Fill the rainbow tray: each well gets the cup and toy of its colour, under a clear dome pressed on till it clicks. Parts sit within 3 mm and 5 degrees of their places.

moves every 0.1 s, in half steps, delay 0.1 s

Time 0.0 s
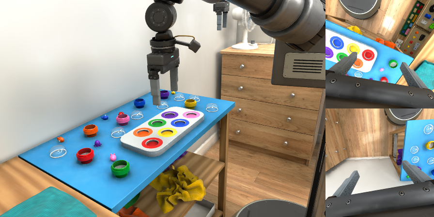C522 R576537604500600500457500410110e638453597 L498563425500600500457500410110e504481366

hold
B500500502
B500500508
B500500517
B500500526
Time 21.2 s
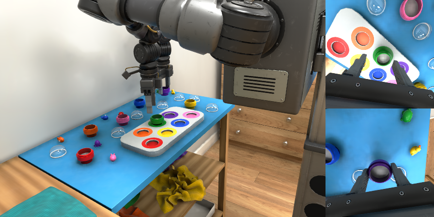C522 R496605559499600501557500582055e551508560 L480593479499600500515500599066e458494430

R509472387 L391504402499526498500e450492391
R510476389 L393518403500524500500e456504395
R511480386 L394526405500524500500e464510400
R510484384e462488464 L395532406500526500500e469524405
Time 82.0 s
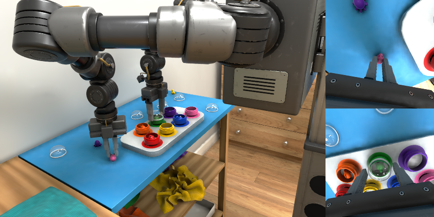C522 R487605485500600500557500582062e523509526 L451613431500600500599500511014e439509382

R500476500 L500498500
R501458502 L500494500
R502458499 L500490500
R502470499500500500460 L502484499
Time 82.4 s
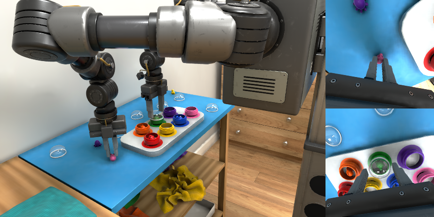C522 R487599485499600500557500582062e524505527 L451613431500600500599500511014e439509382

R500486500500500500460 L500482500
R500498500500500500460 L500482500
R500506500500500500462 L500484500
R502506499 L501484502
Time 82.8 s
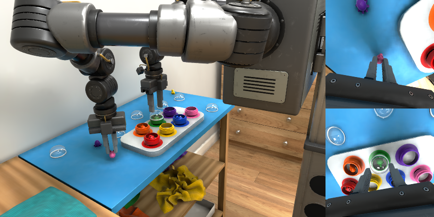C522 R487597485499600500557500582030e524504527 L451609431500600500599500511014e439506381

R502506499 L501488502
R500506500 L500494500
R500512500 L500498500
R500516500
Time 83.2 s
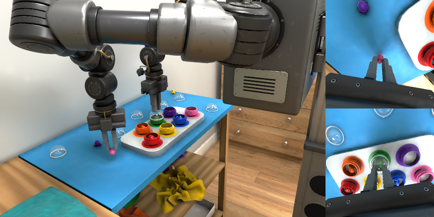C522 R487598485499600500557500582014e524505527 L451607431500600500599500511014e440505381

R500520500
R500524500
R501524502
R501522502
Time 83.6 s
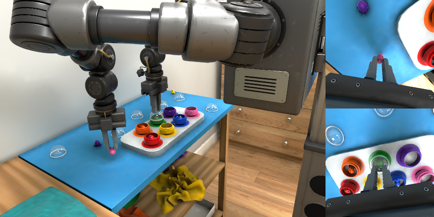C522 R487599484499600500557501582014e524506527 L451607431500600500599500511014e440505381

R500512500
R500498500
R501488502
R501480502 L500498500
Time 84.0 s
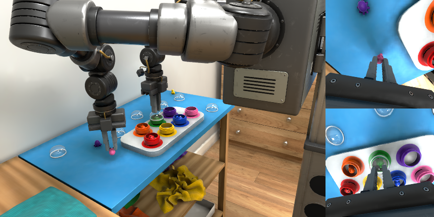C522 R487598485499600500557500582014e524505527 L451607431500600500599500511014e440505381

R502482499
hold
R500500500
hold
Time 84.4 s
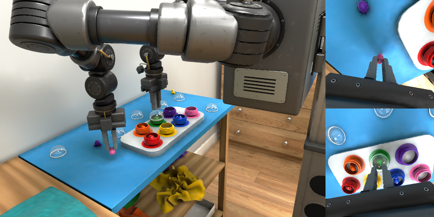C522 R487596484499600500557500582014e524503527 L451607431500600500599500511014e440505381

hold
R503498516500504500508 L511494510500514500500
R507494536500508500500 L526486524500532500500
R515492574500516500500e532488552 L550472548500554500500e510472561
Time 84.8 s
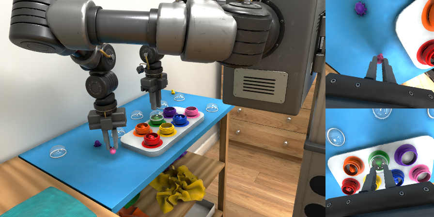C522 R488595488500600500560500580022e526503530 L453606433500600500600500501014e440504384

R521494607500522500500e547486571 L572462569498572501500
R525498627500524500500 L587458584498582501500
R529502634500524500500 L594460589499582498500
R526506633500524500500 L594464589499582498500
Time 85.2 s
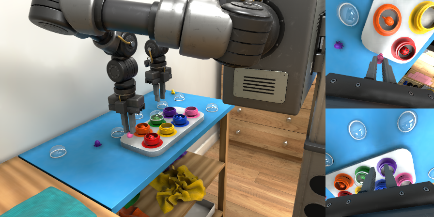C522 R492595509500600500570500571022e534501541 L467599447499600500589500454014e443498399

R526510633500524500500 L594468588502582499500
R527514635500524500500 L595472591502582499500e560472611
R527516635500524500500 L596478593500582500500e572474613
R527518635502524499500 L601484595500584500500e579482609
